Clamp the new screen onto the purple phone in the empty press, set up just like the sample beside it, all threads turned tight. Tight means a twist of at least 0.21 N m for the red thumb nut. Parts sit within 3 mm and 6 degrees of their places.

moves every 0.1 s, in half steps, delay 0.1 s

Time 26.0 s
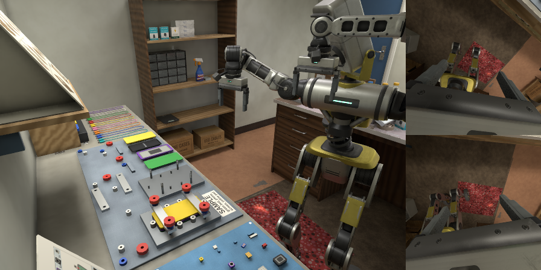C525 R525586507500600500425500567110e542546575 L586563457500600500425500566110e648512420

hold
B500500497
B500500491
B500500481
B500500472
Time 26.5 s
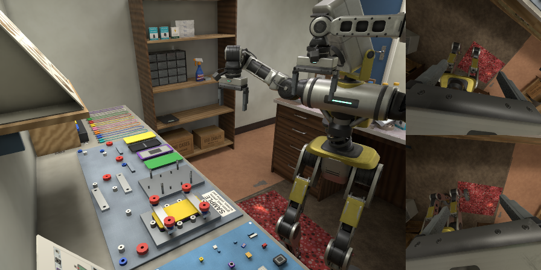C525 R526586509500600500427500568110e543546576 L585563458500600500427500568110e647512420

R500500502 B500500463
B500500455
L500500502 B500500447
R500500502 B500500440
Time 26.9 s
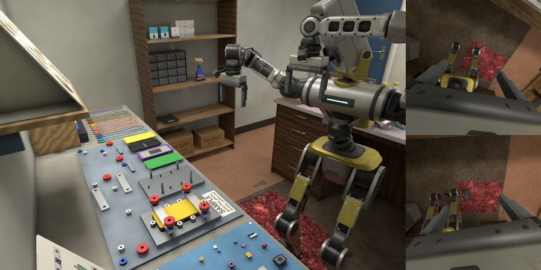C525 R528586523500600500436500577110e552546587 L581563465500600500435500576110e639512420

B500500434
B500500429
B500500426
B500500423
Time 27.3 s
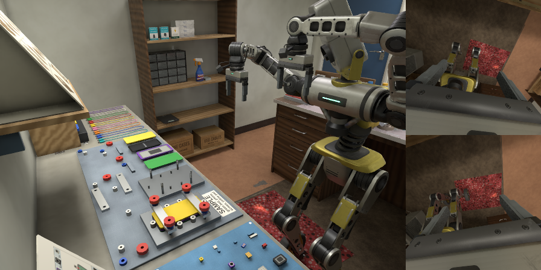C525 R535586546500600500453500588110e571547603 L575563478500600500453500588110e623512422

B500500421
B500500420
B500500421
B500500423
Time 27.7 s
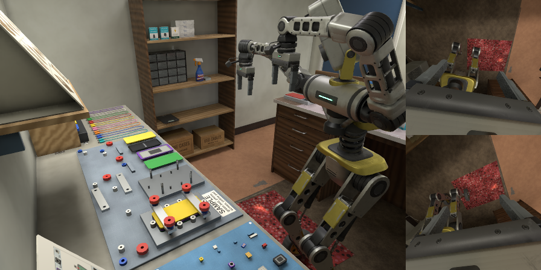C525 R550586571500600500476500597110e599547617 L572563495500600500476500597110e605512429

B500500426
B500500430
B500500434
B500500440
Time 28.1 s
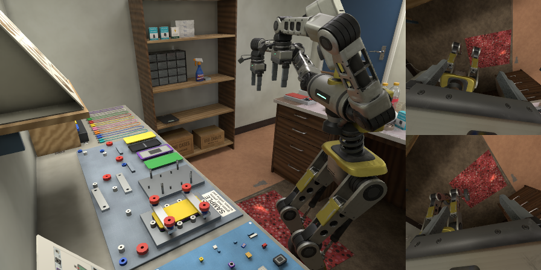C525 R568586590500600500498500600110e627547624 L573563511500600500498500600110e590512439

B500500447
B500500455
B500500463
B500500471
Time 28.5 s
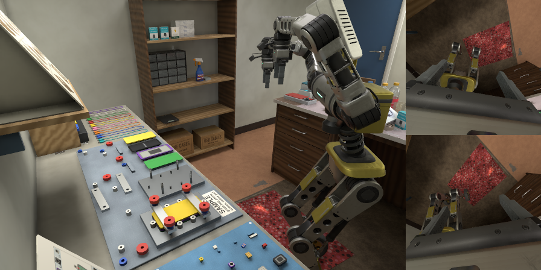C525 R583586600500600500514500599110e648547624 L575563522500600500514500599110e581512449

R498500499 B500500480
L498500499 B500500490
R498500499 B502500499
B508500508
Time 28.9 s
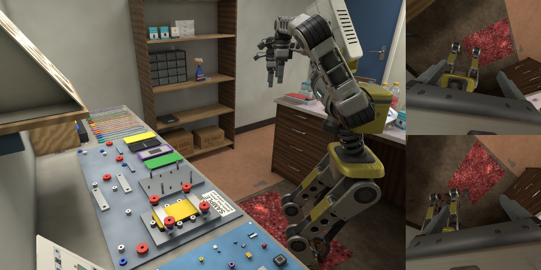C525 R588586603500600500519500598110e656546624 L577562525500600500519500598110e578512453

B518500516
B528501524
R496502499 B536501531
B544501537
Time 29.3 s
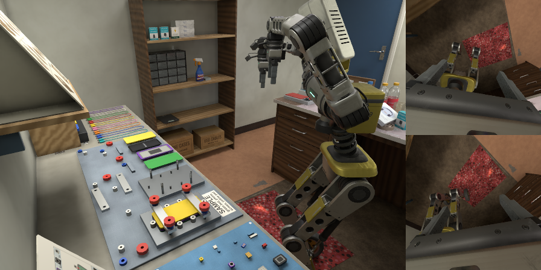C525 R573586601500600500513500599110e643546625 L566562523500600500513500599110e573512451

L499500499 B551502543
R497500500 B556503549
R496500499 B561503553
B564503556
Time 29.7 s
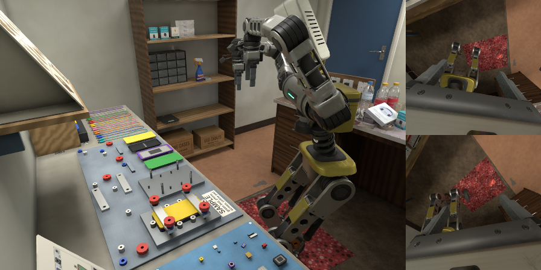C525 R537586593500600500499500600110e605546627 L541563514500600500499500600110e558512445

B566504558
B567504559
B567504558
B565503557
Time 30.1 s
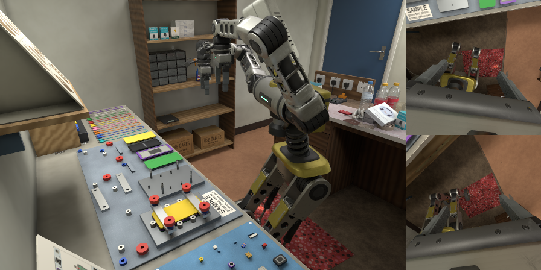C525 R492586576500600500481500598110e553546621 L510562499500600500481500598110e540512434

B562503554
B558503550
B552502545
B545502540
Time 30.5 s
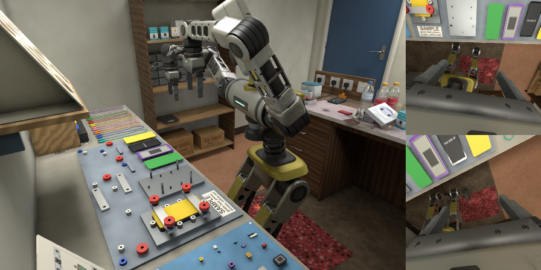C525 R454586553500600500466500594110e507546607 L485563480500600500465500594110e524512421

B538501534
B530501526
B521500518
B512500510
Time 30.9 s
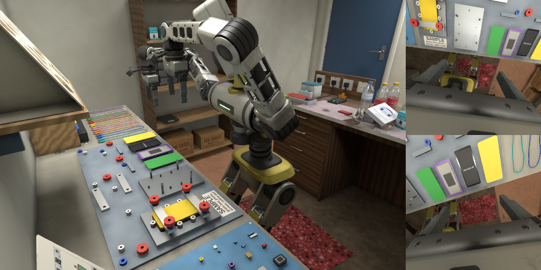C525 R434586537500600500457500590110e478546595 L471563467500600500457500590110e516512411

R503498503
hold
R502500501
hold
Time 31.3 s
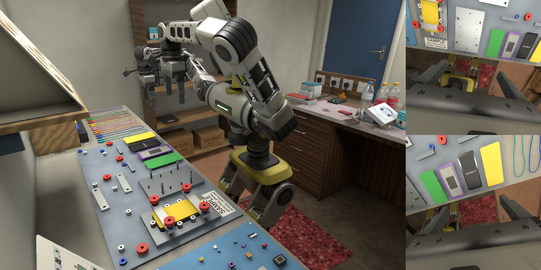C525 R433586535500600500456500590110e474546593 L470562466500600500456500590110e514512409

hold
hold
L501500502
hold
hold
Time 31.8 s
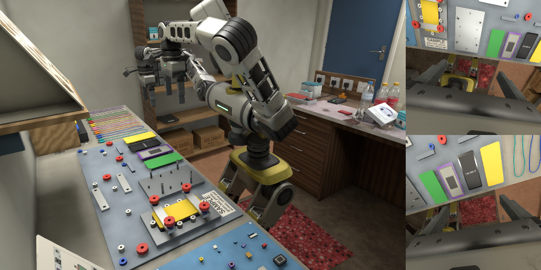C525 R433586535500600500456500590110e474546593 L470563466500600500456500590110e514512409

hold
E505504
E525517
E550534
E566544
E560541
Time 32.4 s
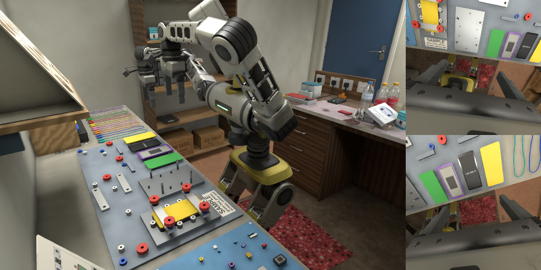C525 R433586535500600500456500590110e474546593 L470563466500600500456500590110e514512410

hold
hold
hold
hold
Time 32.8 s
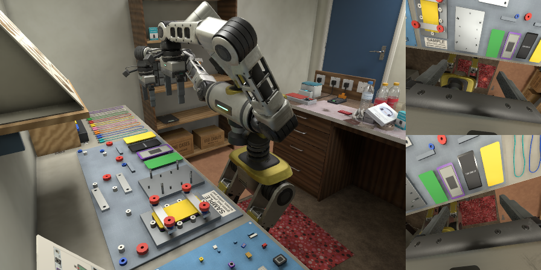C525 R433586535500600500456500590110e474546593 L470563466500600500456500590110e514512410

hold
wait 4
R500504502498502500500
R498506504496504500500
R496508508496504498500e504510506
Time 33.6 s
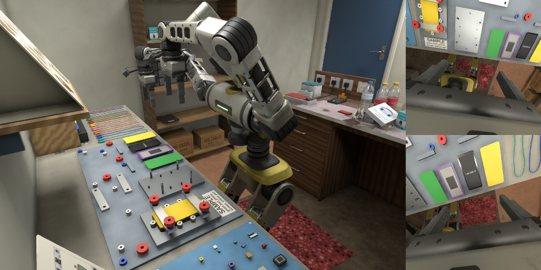C525 R433586536500600500456500590110e474547593 L470563466500600500456500590110e514512410

R496512508494504498500e506512506
R496514506492506500500e508520510
R496518506492506498500
R496520506492504498500
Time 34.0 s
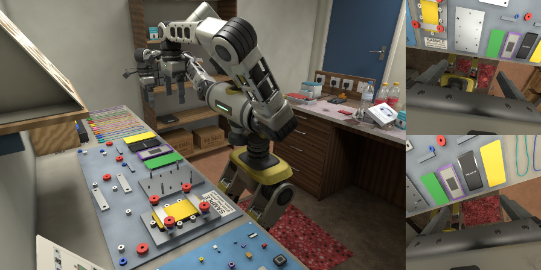C525 R432589537501600495460505591110e475551595 L470563466500600500456500590110e514512409

R494524504490504498500e500532508
R494526500490504496500e496536508
R492528496490504496500e492538506
R492530490490502496500e488540503
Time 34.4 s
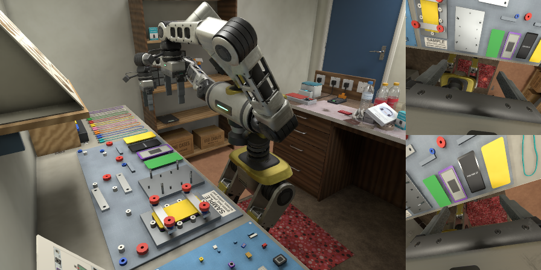C525 R431594538503599488463513592110e475558597 L470563466500600500456500590110e514512409

R493530484490500496500e486536501
R491530478490498496500e480536497
R491530474490496496500e476536495
R491530470494494496500e472532491
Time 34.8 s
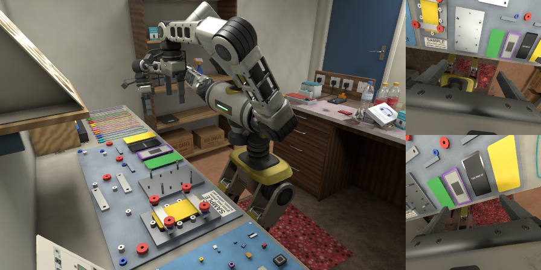C525 R429601534507598480464521591110e472566597 L470562466500600500456500590110e514512409

R493526468496492498500e471526487
R493524466496492498500e471522485
R492522464498490500500e467518483
R492520462502490500500e465508478 Le498496498
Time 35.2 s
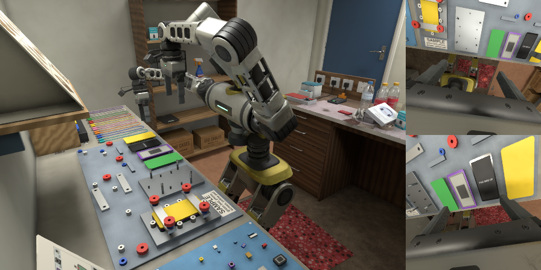C525 R427607527510597476460526588110e465572594 L470562466500600500456500590110e514512410

R494518464504490502500e467500479 Le498502498
R490514464506488504500e463494474 Le500504500
R489514466508486504500e463492470
R491510474510490504500e469486477 Le500500500
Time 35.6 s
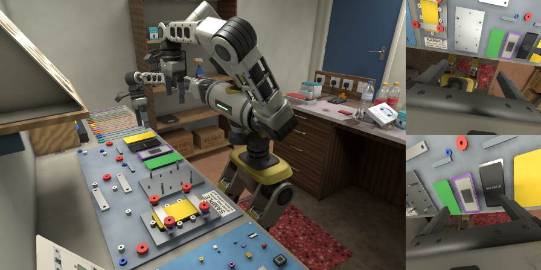C525 R425611519511597479452524585110e458573590 L470563466500600500456500590110e514512409

R493508480510492504500e477482479
R491504484510492506500e481476481
R488502490510492506500e483474481
R488500493510494508500e485478481
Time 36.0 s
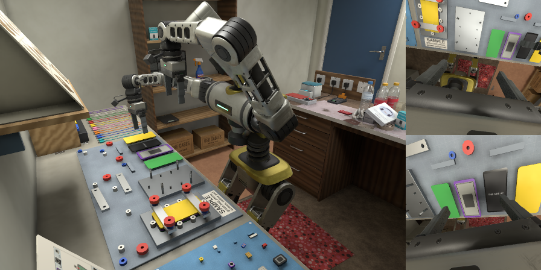C525 R423612514508599487445515582110e452569584 L470563466500600500456500590110e514512409

R490500498510496506500e489480486
R490500500510498506500e491480488
R490498502508498506500e494478490
R492498502508498504500e496482494
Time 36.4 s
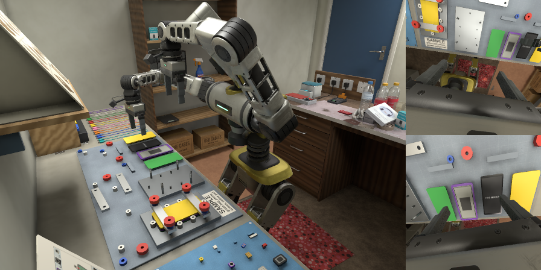C525 R421612514503600495442506581110e449564581 L470562466500600500456500590110e514512409

R494498502506498504500e496490494
R496500500
R498500500502500502500
hold
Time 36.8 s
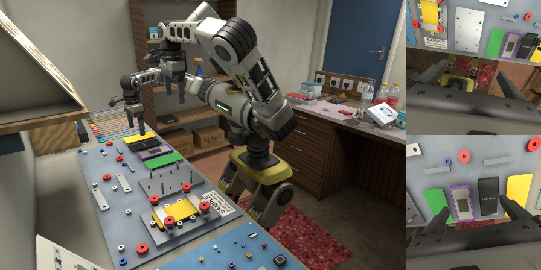C525 R419612514500600499441501581110e448562580 L470562466500600500456500590110e514512409

hold
R478512499500508500460 L482522493500500500460
R454524498500516500460 L463546484500500500460
R430538497500526500460e477494473 L441568475500500500460e464526494
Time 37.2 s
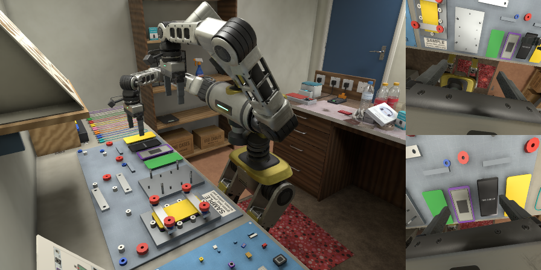C525 R419612514500600500442500581108e448562579 L470563466500600500456500590110e513513409

R412546496500532500462 L427584473500500500460e456534496
R402550494500536500500 L421592471e448544496
R400554494500536500500 L421594469e448550498
R406552494500534502500 L421592469e448554500
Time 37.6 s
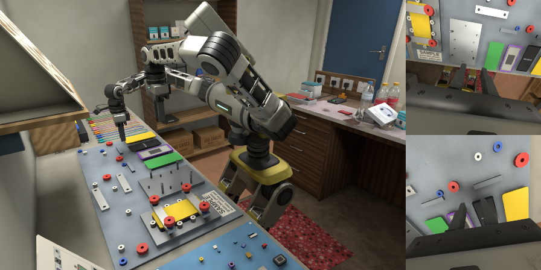C525 R402621513500600500460500592032e441561571 L456579461501600500456500590032e503521408

R416548496500532502500 L421592469e448558504
R436540497500524502500 L421594469e450562508
R456532496500516502500 L421594469e451568512
R478516497 L421592469
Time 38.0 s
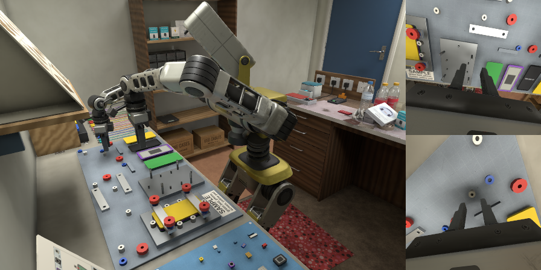C525 R381633512500600500485500599032e434564559 L437603453501600500456500590032e492534409

R494504500500504500500 L421592469
L425590471
R500500500 L431584475
L447568480
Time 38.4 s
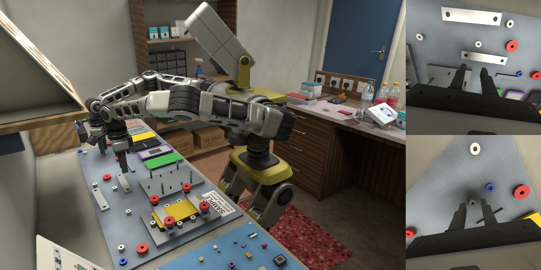C525 R379635512500600500490500599032e433565556 L422621447501600500456500590032e482552413

L465548486
L482524493
hold
L498500500
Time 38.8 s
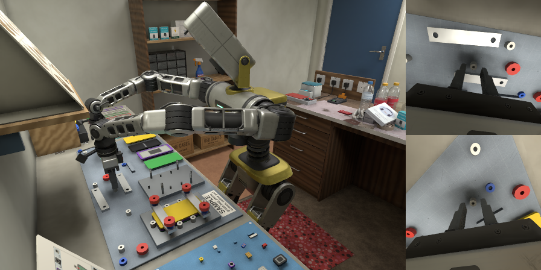C525 R378635512500600500490500599032e433565556 L412635443501600500456500590032e478564419

hold
hold
L502514502
L502526502
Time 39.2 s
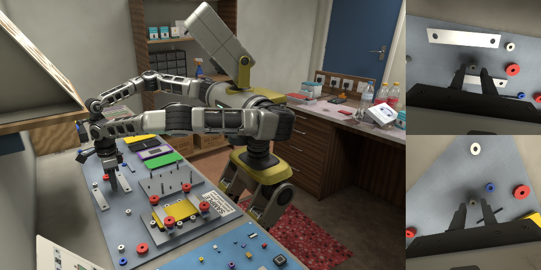C525 R379635512500600500490500599032e433565556 L411635443500600500456500590032e478565419

L502524500
L500516500
hold
L500504500500500500480
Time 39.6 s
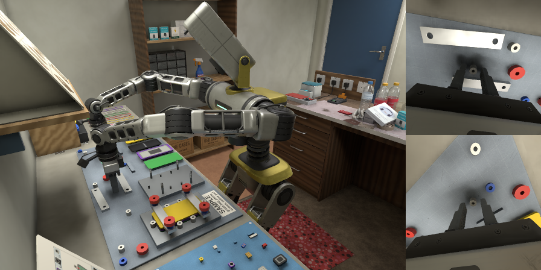C525 R379635512500600500490500599032e433565556 L412640443500600500456500590032e477567419

hold
hold
hold
L502496500
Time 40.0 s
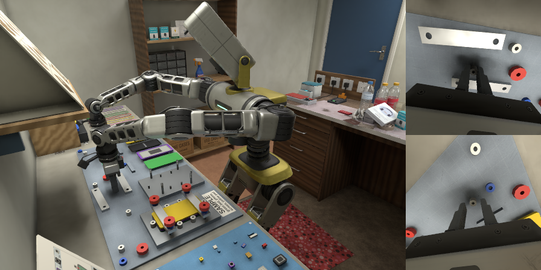C525 R379635512500600500490500599032e433565556 L412640443500600500456500590015e477567419

L514480499500500500495
L532464495e514458455
L558460492
L581466489
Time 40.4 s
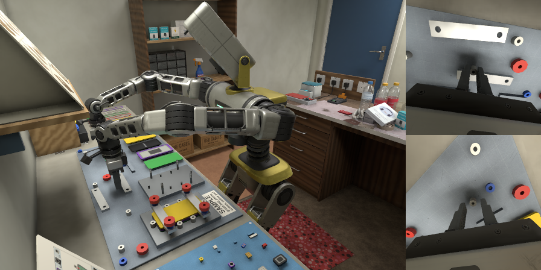C525 R379635512500600500490500599032e433565556 L417635442500600500456500590015e479562414

L595476490
L601486490
L587498490
L562508493
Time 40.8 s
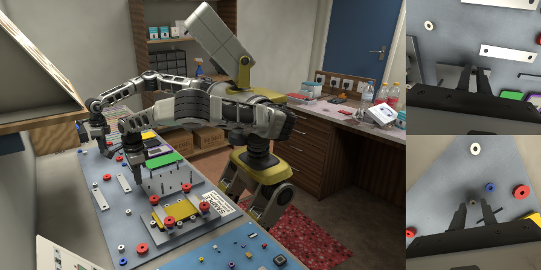C525 R379635512500600500490500599032e433565556 L437630440499600500456500590015e488549399

L534510495e512486489
L512506499
hold
hold
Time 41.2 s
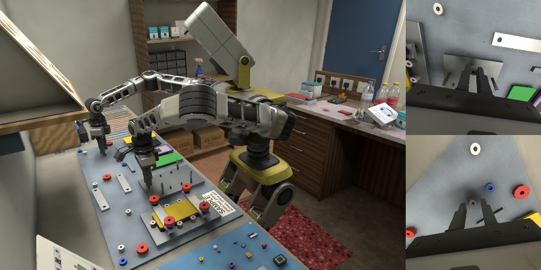C525 R379635512500600500490500599032e433565556 L444632439500600500456500590015e491545395

L500502500
R500502500 L500506500
R500514500 L500514500
R498526498 L500520500
R498526498 L500520500
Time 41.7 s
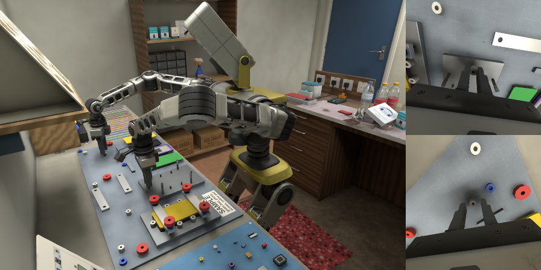C525 R379636512500600500490500599032e433566556 L444633439500600500456500590015e491546395

R500518500 L500512500
hold
hold
R500502500
